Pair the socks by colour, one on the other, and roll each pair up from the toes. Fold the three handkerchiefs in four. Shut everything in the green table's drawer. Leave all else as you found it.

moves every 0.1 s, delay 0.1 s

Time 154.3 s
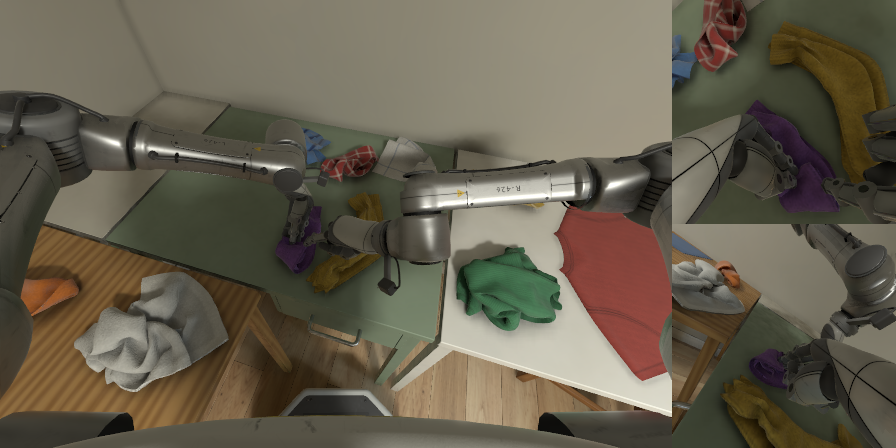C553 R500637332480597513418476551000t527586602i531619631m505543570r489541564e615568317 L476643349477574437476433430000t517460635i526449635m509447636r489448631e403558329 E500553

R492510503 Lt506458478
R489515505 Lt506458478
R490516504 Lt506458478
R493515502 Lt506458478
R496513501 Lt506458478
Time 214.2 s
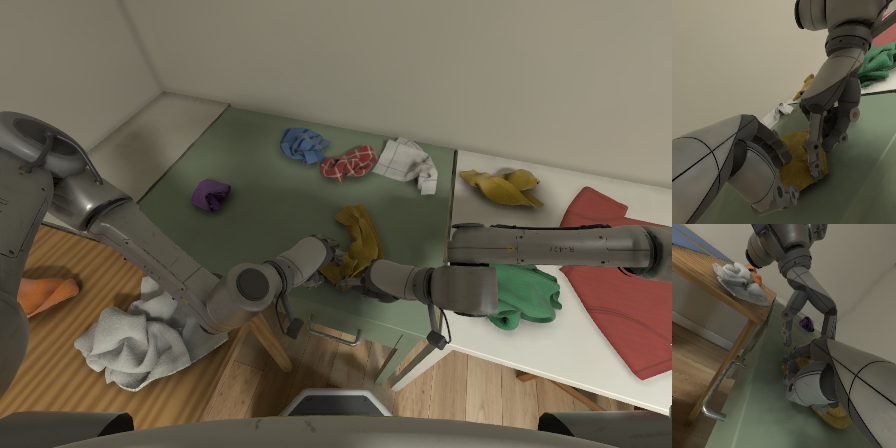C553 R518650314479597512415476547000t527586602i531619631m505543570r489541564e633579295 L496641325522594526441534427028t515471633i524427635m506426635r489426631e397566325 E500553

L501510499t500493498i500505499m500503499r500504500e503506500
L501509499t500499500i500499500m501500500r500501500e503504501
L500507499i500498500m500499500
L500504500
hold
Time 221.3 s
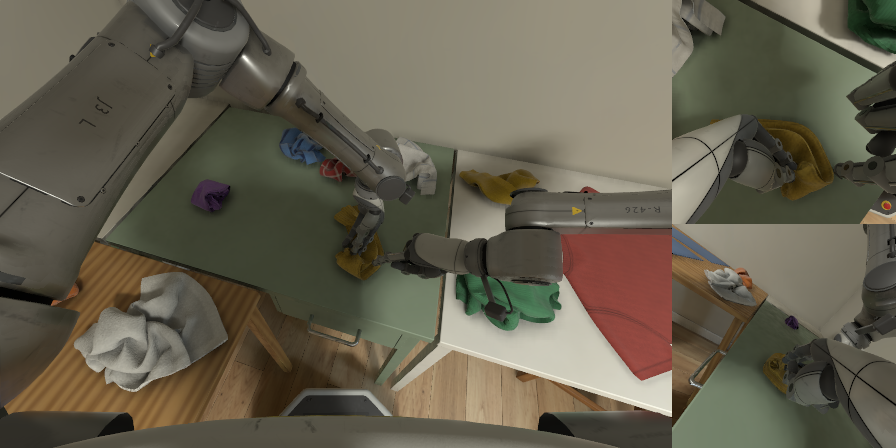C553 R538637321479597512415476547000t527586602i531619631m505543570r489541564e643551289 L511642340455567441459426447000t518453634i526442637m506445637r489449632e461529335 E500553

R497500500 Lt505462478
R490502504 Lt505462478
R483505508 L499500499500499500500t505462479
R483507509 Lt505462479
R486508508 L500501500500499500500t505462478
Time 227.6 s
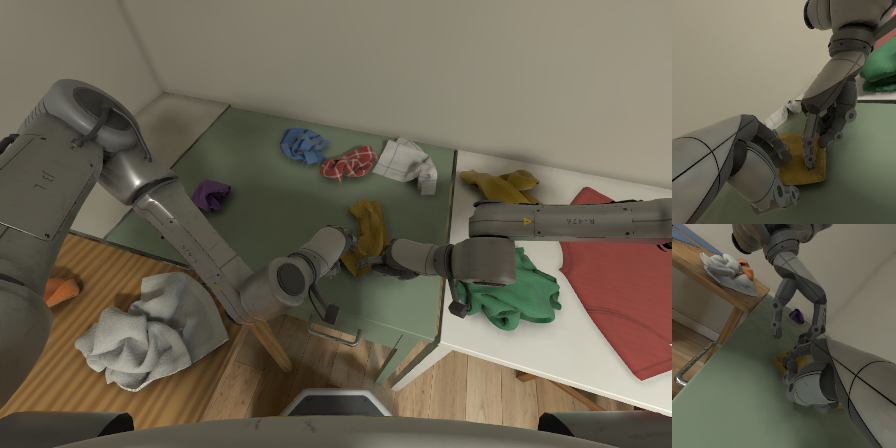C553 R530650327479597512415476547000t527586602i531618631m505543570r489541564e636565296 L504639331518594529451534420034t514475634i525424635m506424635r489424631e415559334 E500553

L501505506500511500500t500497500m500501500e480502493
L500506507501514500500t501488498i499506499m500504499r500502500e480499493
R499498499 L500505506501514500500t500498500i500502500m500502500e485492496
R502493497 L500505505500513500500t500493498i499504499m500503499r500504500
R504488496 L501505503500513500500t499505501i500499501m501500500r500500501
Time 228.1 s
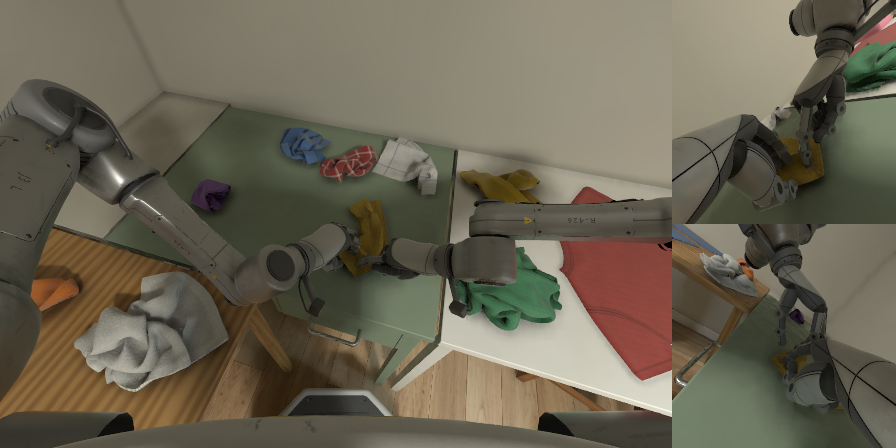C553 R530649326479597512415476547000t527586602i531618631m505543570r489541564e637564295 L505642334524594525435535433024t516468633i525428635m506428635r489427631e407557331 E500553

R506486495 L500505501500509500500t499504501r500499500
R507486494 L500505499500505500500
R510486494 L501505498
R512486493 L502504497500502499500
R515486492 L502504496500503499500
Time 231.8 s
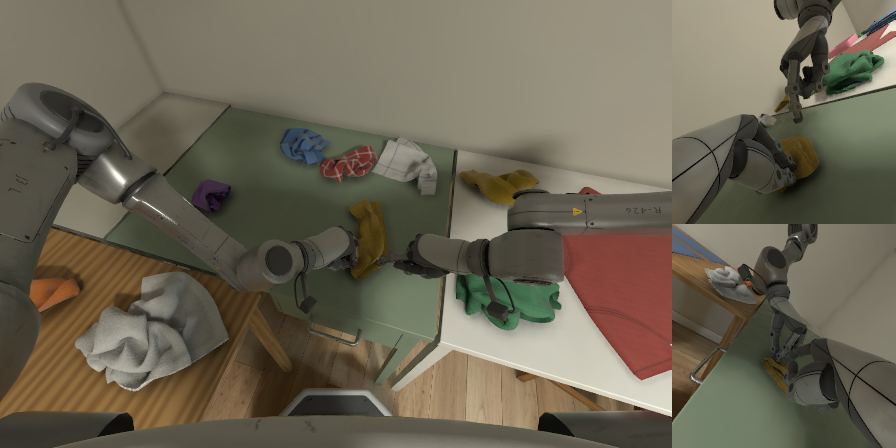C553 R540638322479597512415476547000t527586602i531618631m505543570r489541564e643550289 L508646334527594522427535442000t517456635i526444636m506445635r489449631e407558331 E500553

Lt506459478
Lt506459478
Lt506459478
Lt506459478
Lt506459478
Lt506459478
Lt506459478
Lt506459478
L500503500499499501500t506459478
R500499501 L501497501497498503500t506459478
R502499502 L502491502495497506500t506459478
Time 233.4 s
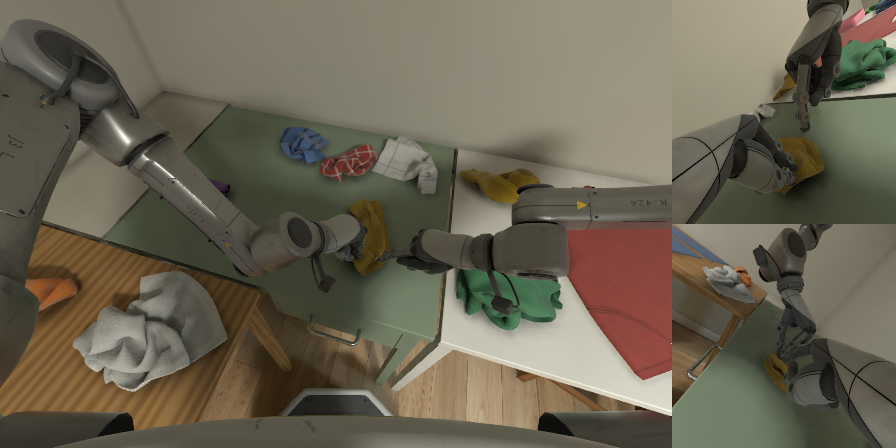C553 R541637324479597512415476547000t527586602i531618631m505543570r489541564e643546289 L510639336510599509428514432000t517456635i526444636m506446634r489449631e419540336 E500553

R504499504 L506492506491494509500t506459477
R504499504 L506493507491494509500t506459477e533463502
R504499504 L507493507491494509500t506459478
R504499505 L507495508491494509500t506459478
R504499505 L506497508491494509500t506459477
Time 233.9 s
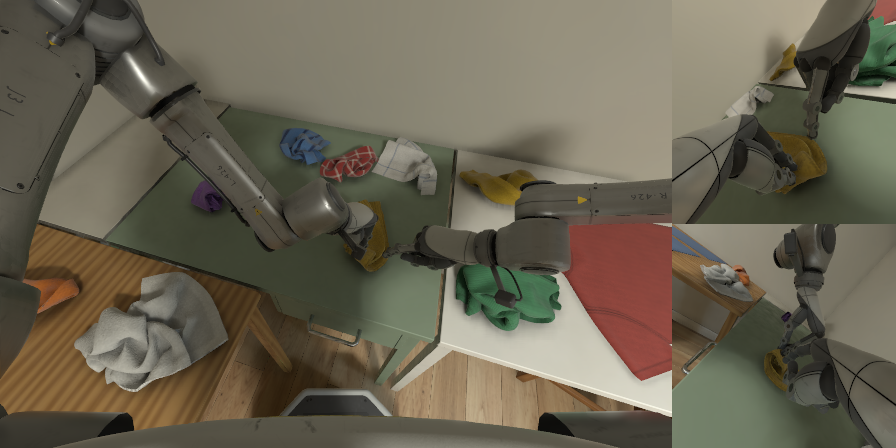C553 R544638327479597512415476547000t527586602i531618631m505543570r489541564e642543290 L513637339494599491436490424000t517456635i526444636m506446634r489449631e437523336 E500553

R504498505 L506498509490493508500t506459477
R504498505 L506499509489492508500t506459477e538476492
R504498505 L506499510489492507500t506459477e537483492
R504498504 L506500510489491507500t506459477e538485491
R504499504 L506501511489491507500t506459478e541488489
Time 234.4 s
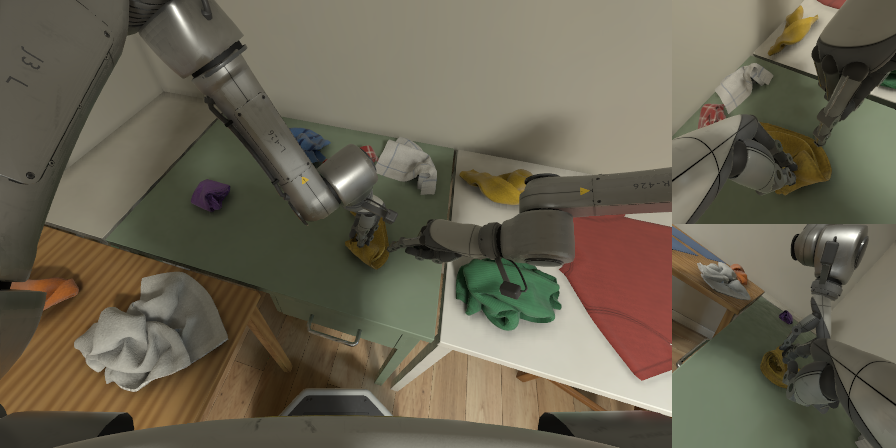C553 R547637330479597512415476547000t527586602i531618631m505543570r489541564e640538292 L516637343483594469450465420000t517456635i526444636m506446634r489449631e456511332 E500553

R504499504 L506501511489491507500t506459478e539494490
R504499505 L506501511490491507500t506459477e526506496
R503498505 L504502510490491507500t506459477
R503499504 L503504508489492506500t506459477
R502499503 L502504507488494505500t506459478
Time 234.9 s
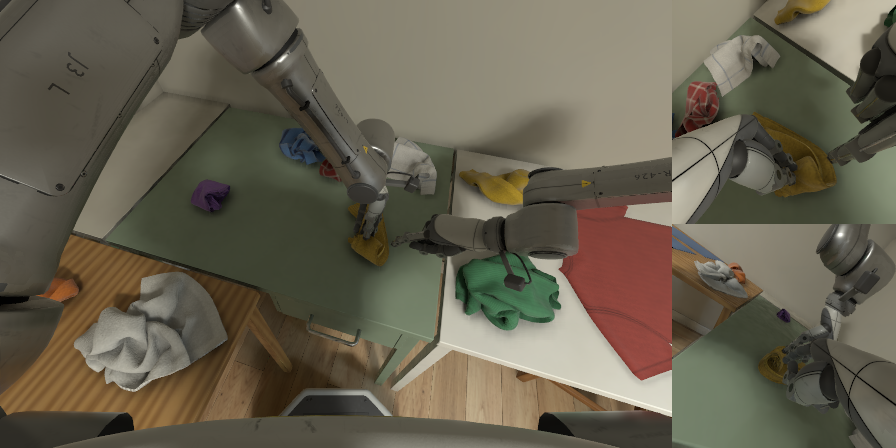C553 R549637333479597512415476547000t527586602i531618631m505543570r489541564e638534294 L519638349479583448468444423000t517456635i526444636m506446634r489449631e465516331 E500553

R502498503 L502506507489494505500t506459478
R503499503 L502508508489494504500t506459477
R503499503 L503509508489494504500t506459477
R501499501 L502509508490494504500t506459478
R500499500 L500505504494496502500t506459478
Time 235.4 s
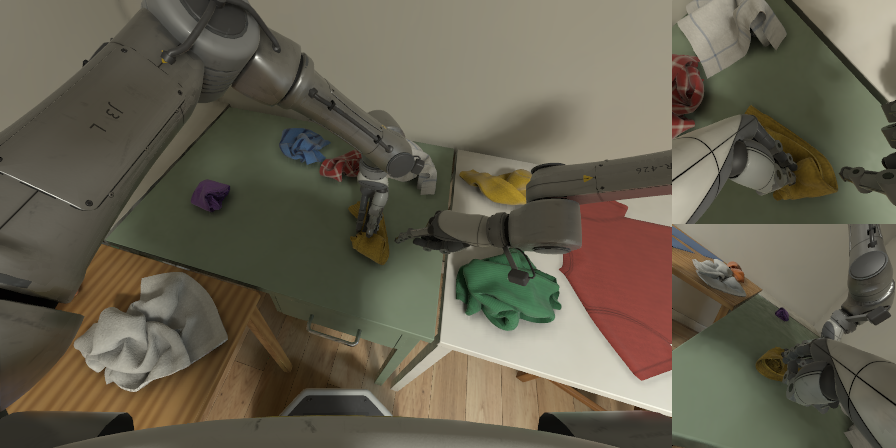C553 R551637335479597512415476547000t527586602i531618631m505543570r489541564e637531295 L521642353480568430481427434000t517456635i526444636m506446634r489449631e464534335 E500553

L499501500t506459478
Lt506459478
Lt506459478
Lt506459478
Lt506459478
Lt506459477
Lt506459477
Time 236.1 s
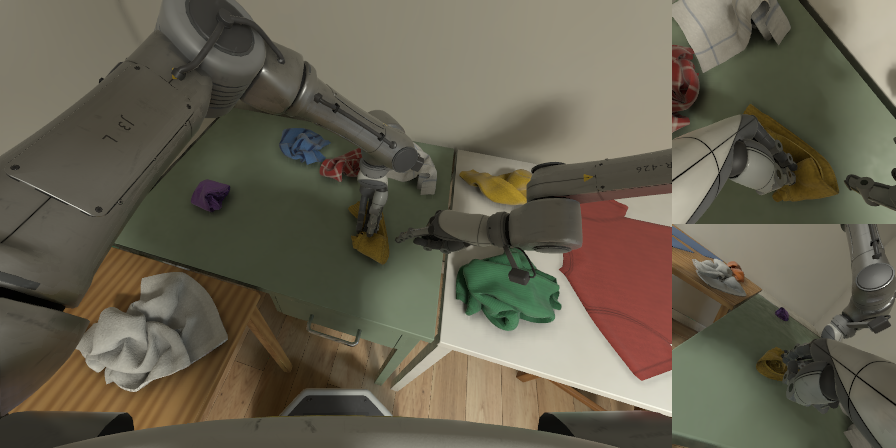C553 R551637335479597512415476547000t527586602i531618631m505543570r489541564e637531295 L521642353481567428482426435000t517456635i526444636m506446634r489449631e464535335 E500553

Lt506459478
Lt506459478
R497500500 Lt506459478
R488501504 Lt506459477
R479504507 L499500499t506459477
R478506508 Lt506459478
R482507506 Lt506459478
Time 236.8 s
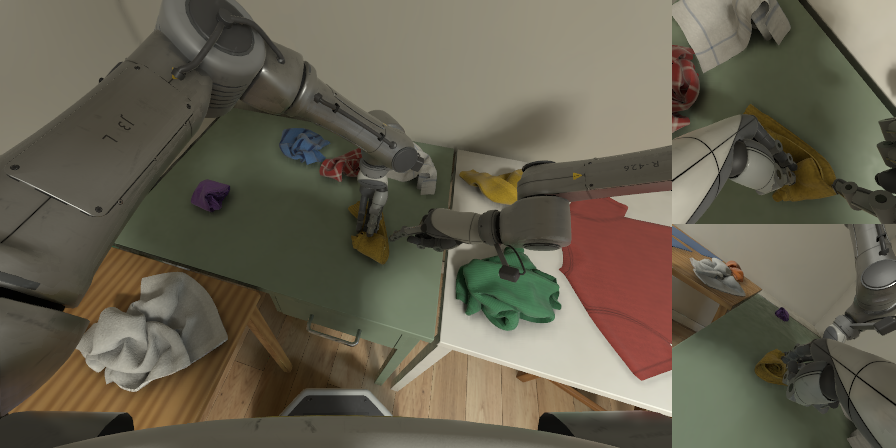C553 R546638337479597511415476547000t527586602i531618631m505543570r489541564e635536300 L521642353481567429482426435000t517456635i526444636m506446634r489449631e464535335 E500553

R488508503 L500499499t506459478
R493510501 Lt506459477
R496512500 L499500499t506459477
R496513500 Lt506459478
R497515499 Lt506459478
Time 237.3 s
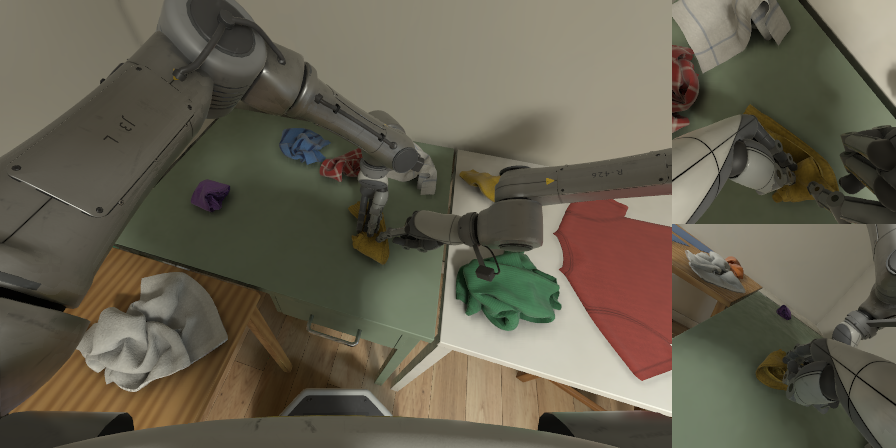C553 R541644339479597511415476547000t527586602i531618631m505543570r489541564e634545302 L521643353481567429482426435000t517456635i526444636m506446634r489449631e464536335 E500553

R498515499 Lt506459478
R499510499 Lt506459477
Lt506459478
Ri500500501 Lt506459478
Lt506459478
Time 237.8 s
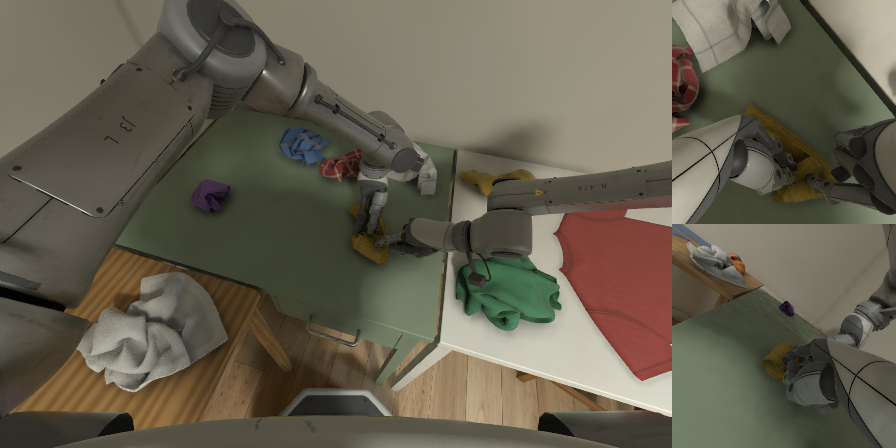C553 R541649339479597512415476547000t527586602i531619630m505543570r489541564e634549301 L521643353481567429482426435000t517456635i526444636m506446634r489449631e464536335 E500553

Lt506459478
Lt506459478
Lt506459478i492526487
Ri501499500 Lt506459478
Lt505461479i492525488r500499500
Ri500499500 Lt503475488i495514494m500500498r500492501
Lt499502497i498495498m500487500r500483501
Ri500498501 Lt497520500i500483499m500480501r500481500
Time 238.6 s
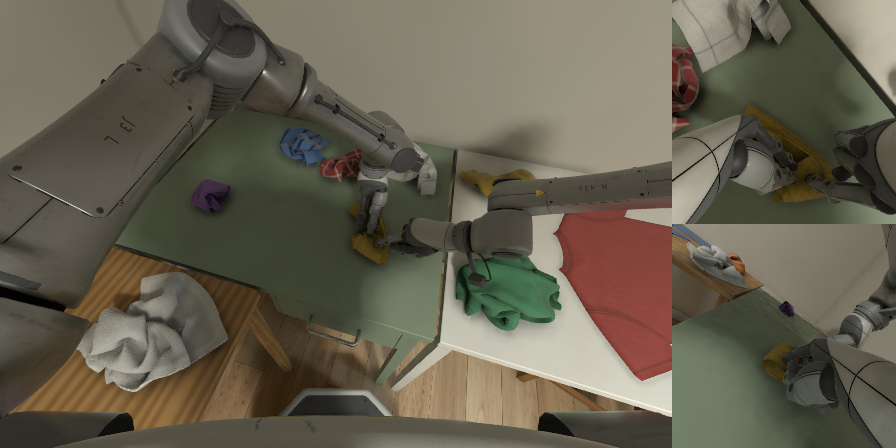C553 R541649339479597512415476547000t527586602i531619631m505543570r489541564e634549301 L521643353481567429482426435000t518455634i526442637m506444634r489444632e464536335 E500553

Lt496523500i499481500m500480502r500482500
Li499485500m500486502r500490499
Lt499506500i499495500m501487502r500495499
Ri500499500 Lt500501500i500498499m501488501
Lt500499500m501488501
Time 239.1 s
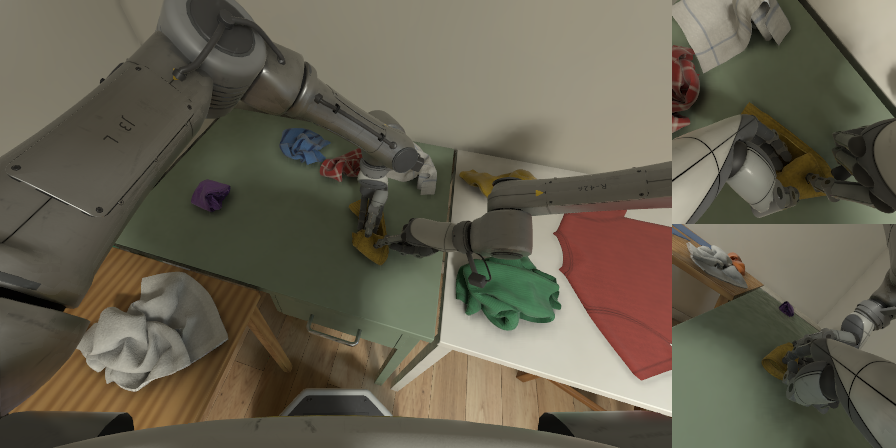C553 R541649340479597512415476547000t527586602i531618631m505543570r489541564e634549302 L521642353481568429482426435035t514477634i525423636m506428634r489423631e464535336 E500553

Lm500488502
Lm500487503
Ri500501500 L499501498
L499500498m500486503
L498499498i500500501
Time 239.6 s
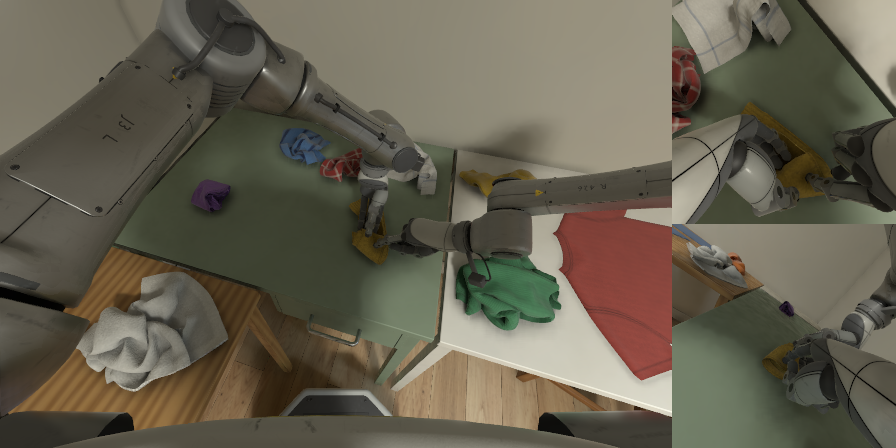C553 R541649340479597512415476547000t527586602i531619631m505543570r489541564e634549302 L521642353481568429482426435036t514476634i525423635m506425634r489423631e464535336 E500553

Ri500499500 L498498498m501487503
L499498499i500501500
L499497500e505502500
L499496502m500493501
L500494503m500495501
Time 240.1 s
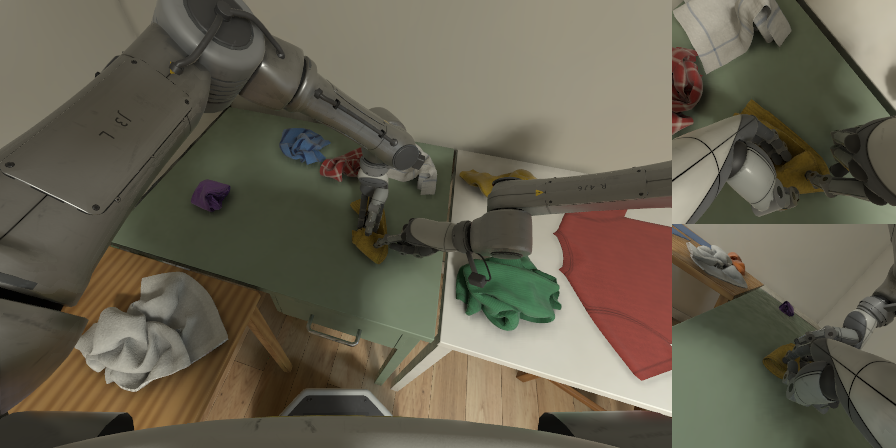C553 R541649339479597512415476547000t527586602i531618631m505543570r489541564e634549302 L521640353481567429482426435039t514476634i525423635m507417637r489423631e465533335 E500553

L500492504m500498501
L500489503m500501500
L500486502m500506499
L499484501501500500500m500508498
L497485499506501499500
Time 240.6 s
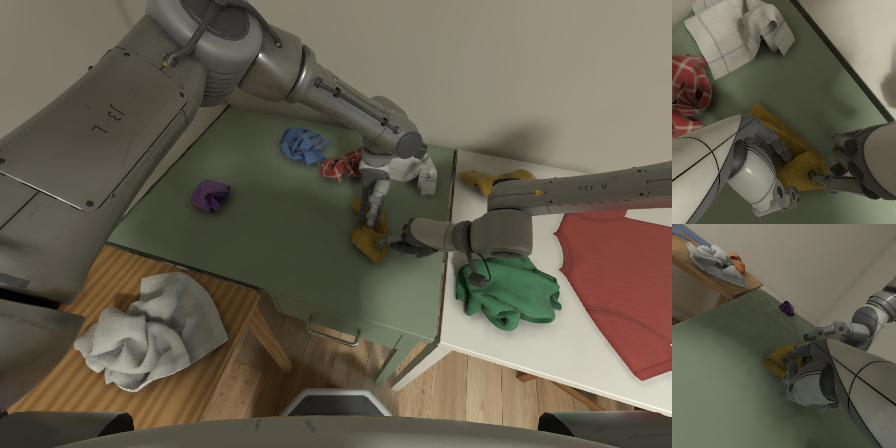C553 R541649339479597512415476547000t527586602i531618631m505543570r489541564e634549301 L521635355481568429482426435038t514476634i525423635m507420636r489423631e464530335 E500553

L496487496511502497500
L495489495513502496500e498466493
L495491493514501496500
L495493493514501496500
L495495493514502495500
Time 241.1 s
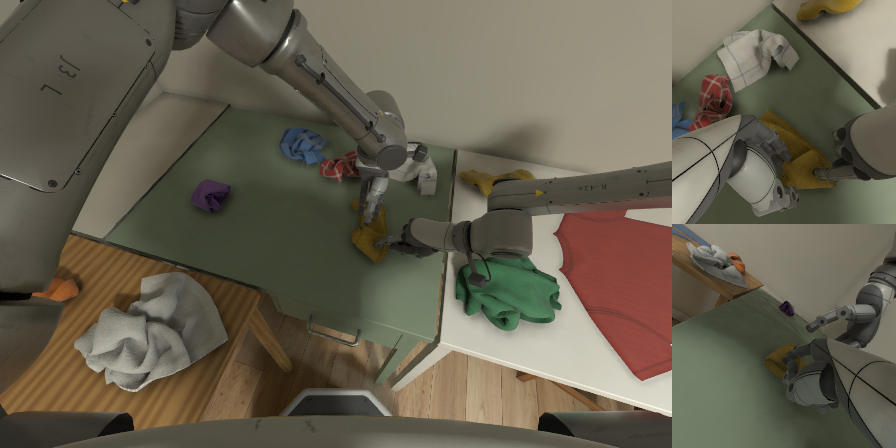C553 R541649339479597512415476547000t527586602i531618631m505543570r489541564e634549302 L520630354484583447476445420036t514476634i525423635m507423635r489423631e464511330 E500553

L495497494515503495500e513473486
L494498492515503495500e504481491
L493500487514503494500e480498504
L493501486515504493500e456517517
L493502488516504492500e451528520
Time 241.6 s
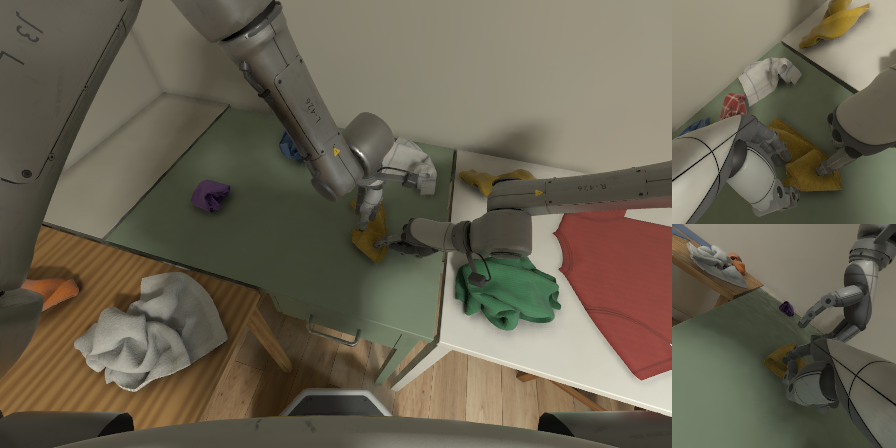C553 R541649340479597512415476547000t527586602i531618631m505543570r489541564e633549302 L517630350489596473467471410036t514476634i525423635m507423635r489423631e458505329 E500553

L494501490517504492500
L495502490517504493500
L496502490516504493500
L495503490516504493500
L494505491515503492500e475538509
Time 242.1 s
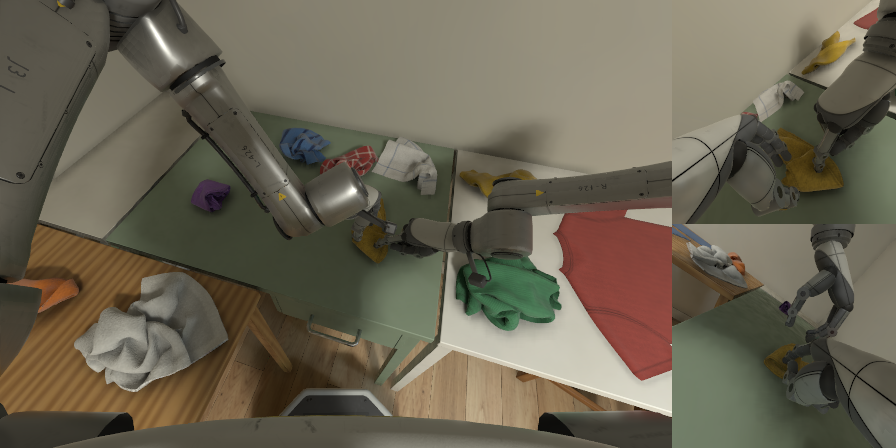C553 R541649339479597512415476547000t527586602i531618631m505543570r489541564e634549302 L515631346501600503457503410036t514476634i525423635m507423635r489423631e442520335 E500553

L494508492514503492500e472547508
L495509493514503493500e471553506
L495510493515503493500e473556503
L495510492514503493500e477553499
L496507495509502495500e485534498
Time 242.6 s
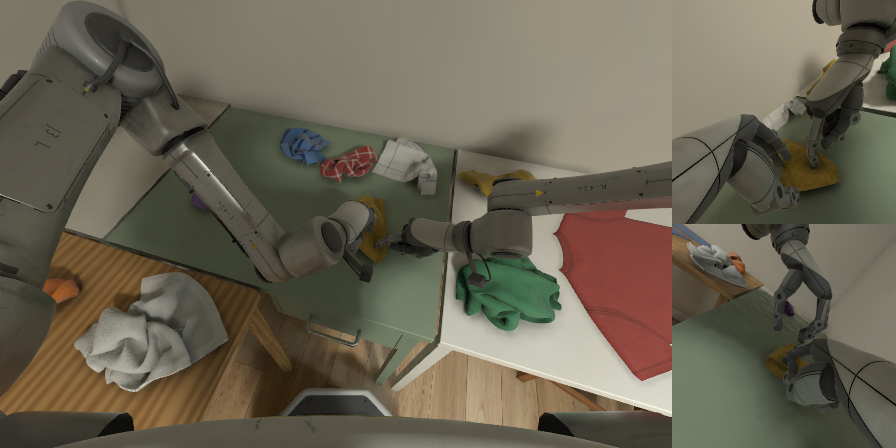C553 R541649339479597512415476547000t527586602i531618631m505543570r489541564e634549301 L514635342516595527454531417036t514476634i525423635m507423635r489423631e429545337 E500553

Le493515498
hold
hold
hold
hold
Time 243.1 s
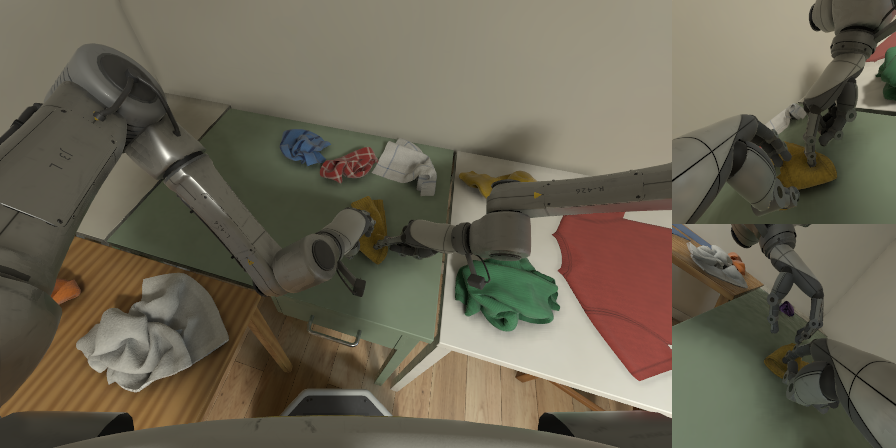C553 R541650339479597512415476547000t527586602i531618631m505543570r489541564e634550302 L514638342517594529454534418036t514476634i525423635m507423635r489423631e427550337 E500553

L498499500
hold
L499499500
hold
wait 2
L500502500501503500500r500501500
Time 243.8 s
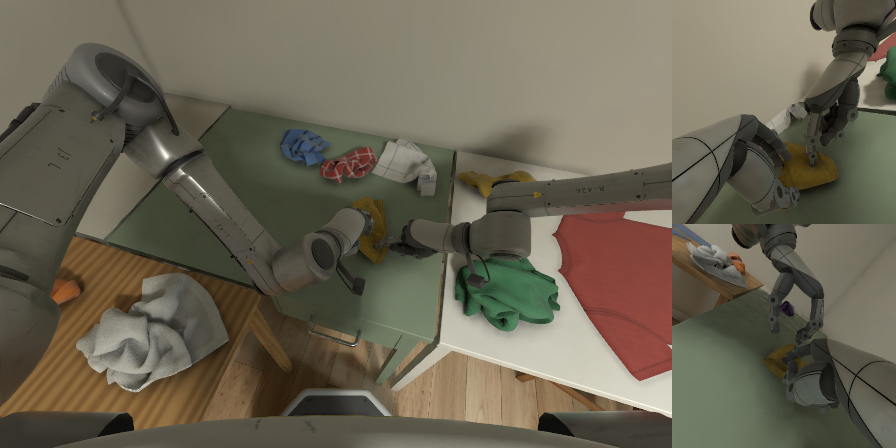C553 R541650339479597512415476547000t527586602i531618631m505543570r489541564e634550302 L514638343517594529454534418036t514476634i525423635m507423635r489423631e427550337 E500553

L501505502500506500500t500494499i500503499m500502499
L501507502500507500500t500499500i500501500m500502500
R499498499 L501506501500507500500t500497500i500501500e491506498
R501493497 L501506500500507500500t500491498i500505499m499503499e488510497
R503487496 L501506500500507500500t500499500i500501500m500501500e488509497
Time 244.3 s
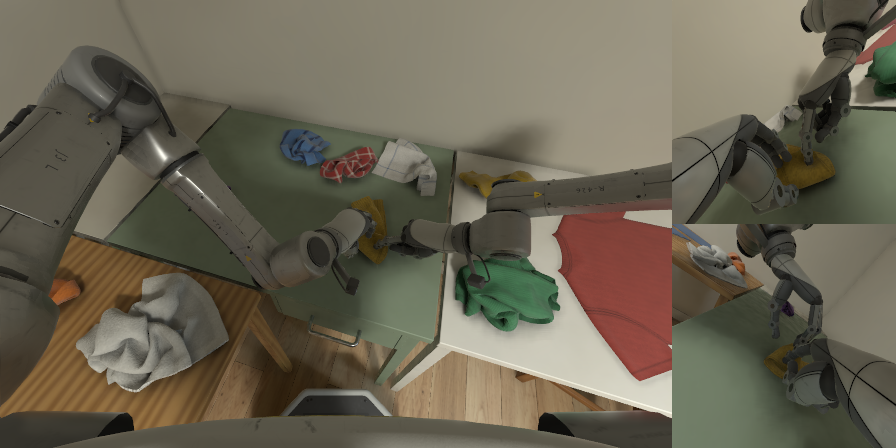C553 R541650339479597512415476547000t527586602i531618631m505543570r489541564e634549301 L515641343520594528445534423031t515472634i525425635m507425635r489424631e423552336 E500553

R505484495 L501505499500505499500t499504501i500499501m500499501e492509497
R506485495 L502505498500503499500i500497501m500499501
R509487496 L502505498500502500500m500499500
R510488495 L502505497500502500500
R512488495 L503505497
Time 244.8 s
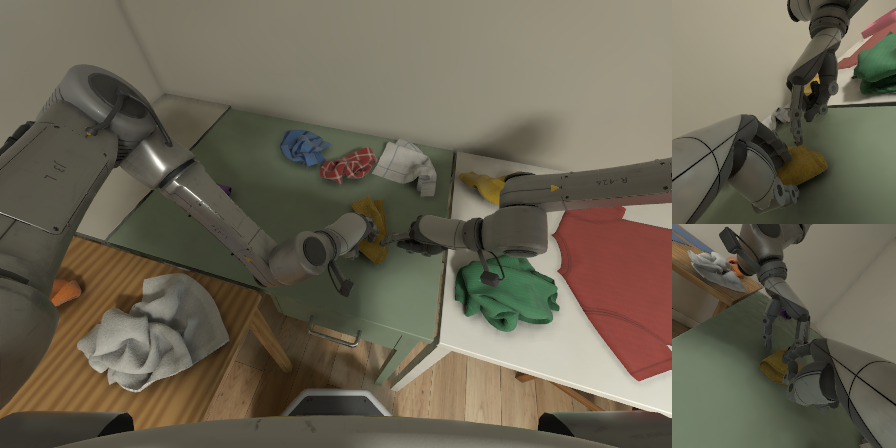C553 R545643338479597512415476547000t527586602i531618631m505543570r489541564e636541299 L516645343522594526440534428033t515474634i525425635m507425635r489424631e422556336 E500553

R514489496 L503504497500501500500
R516491496 L503504496500502500500
R516492496 L502504496
R510495497 L501502497
Lt500501500
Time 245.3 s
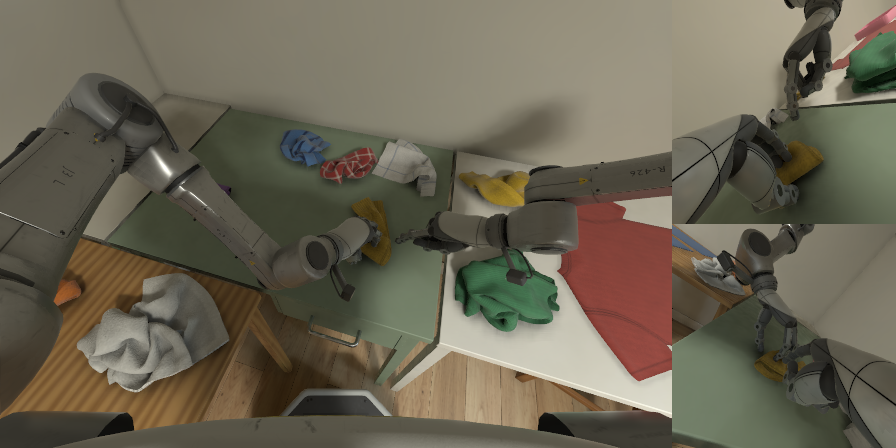C553 R554638336479597512415476547000t527586602i531618631m505543570r489541564e637531296 L518647342523594526438534429032t515473634i525425635m507425635r489424631e423558336 E500553

hold
L500501499
Lt500502500i500501500
hold
L500501499t500498500i500504500m500504500r500503500
L500501500t500497501i500505500m500505500r500504500
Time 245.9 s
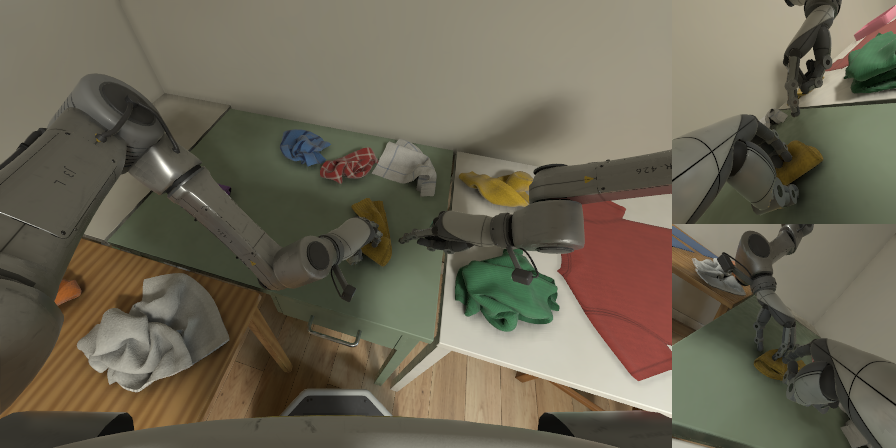C553 R554638336479597512415476547000t527586602i531618631m505543570r489541564e637531296 L518647342523594526438534429031t515473634i525426636m507426635r489425631e423558336 E500553

Li500505500m500505500r500504500
L501501500t501496500i500506500m500505500r500504500
L501502501t501495500i500506500m500505500r500504500
Li500506500m500505500r500504500
L500501500t501496500i500507500m500505500r500504500
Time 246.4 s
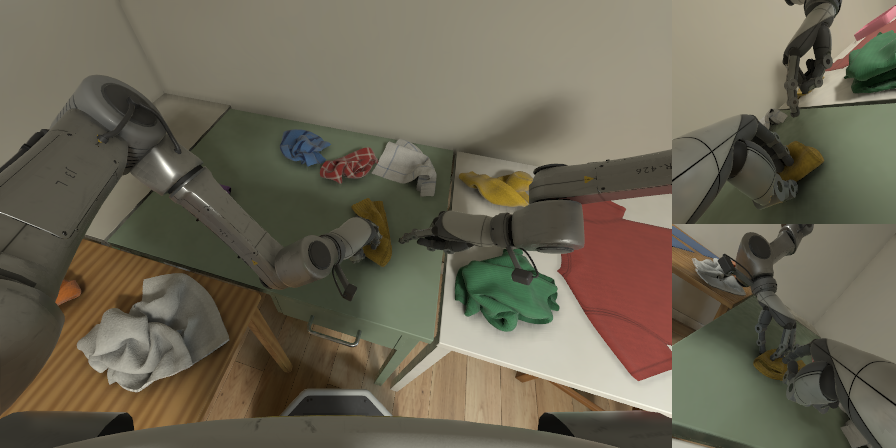C553 R554638336479597512415476547000t527586602i531618631m505543570r489541564e637531296 L519647343523594526438534429017t516466634i525434636m507433635r489431631e423558336 E500553

L500501500t501496500i500507499m500505500r500504500
L500501500t501495500i500508499m500506500r500504500
L500502500t501495500i500508499m500506500r500504500
L500502500t501495500m500506499r500504500
L500502500t501494500i499508499m500502499r500504500
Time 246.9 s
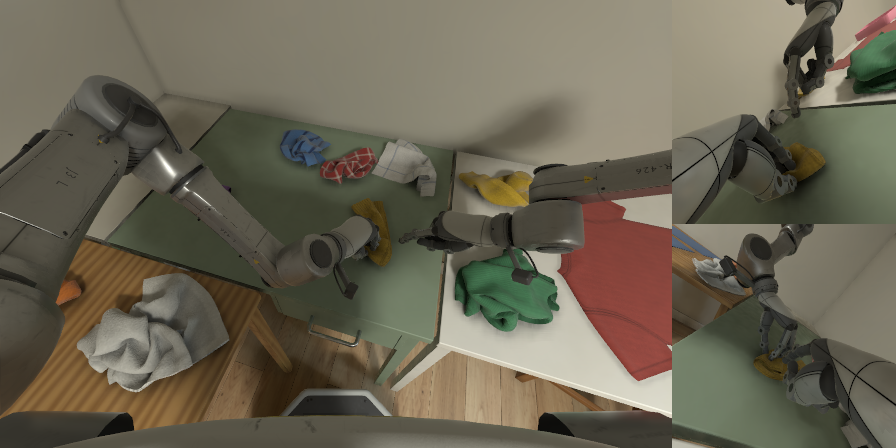C553 R554638336479597512415476547000t527586602i531618631m505543570r489541564e637531296 L519647344523594526438535429005t517461635i526441636m507439636r489438631e424558336 E500553

L500503500t501494499i499503499r500504500e503500501
Lt501493499r500505500e503500501
Lt501496499i499504499r500505500
Lt502483494i498512496m500504498r500507500
Lt504469486i495520492m499509496
